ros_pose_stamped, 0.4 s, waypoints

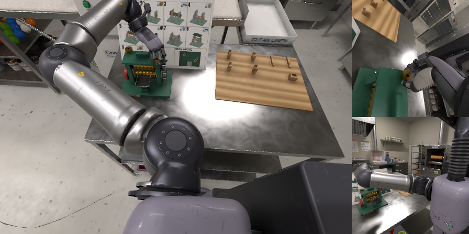R 163 -549 160, 0 0 -100, -81 59 0, 18, tips 11 23 104, 22 55 105, 1 52 105, -8 36 47. Base. Head -86 60. Camera 57 -68 571, 3 -50 -87, -100 -7 0
pose: {position: {x: 0.1631, y: -0.5488, z: 0.1599}, orientation: {x: -0.452, y: 0.892, z: 0.002, w: 0.001}}
gripper: {position: 0.0184}
thumb: {thumb_x: 0.0111, thumb_y: 0.0226, thumb_z: 0.1040}
index: {index_x: 0.0218, index_y: 0.0548, index_z: 0.1051}
middle: {middle_x: 0.0009, middle_y: 0.0524, middle_z: 0.1046}
ring: {ring_x: -0.0084, ring_y: 0.0359, ring_z: 0.0472}
base: {forward: 0.0000, left: 0.0000, turn_left: 0.000}
head: {pan: -1.498, tilt: 1.048}

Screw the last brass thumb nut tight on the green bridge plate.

pose: {position: {x: 0.1609, y: -0.5506, z: 0.1600}, orientation: {x: -0.451, y: 0.893, z: 0.001, w: 0.003}}
gripper: {position: 0.0261}
thumb: {thumb_x: 0.0105, thumb_y: 0.0185, thumb_z: 0.1044}
index: {index_x: 0.0196, index_y: 0.0593, index_z: 0.1053}
middle: {middle_x: 0.0017, middle_y: 0.0574, middle_z: 0.1055}
ring: {ring_x: -0.0083, ring_y: 0.0352, ring_z: 0.0475}
base: {forward: 0.0001, left: 0.0000, turn_left: 0.000}
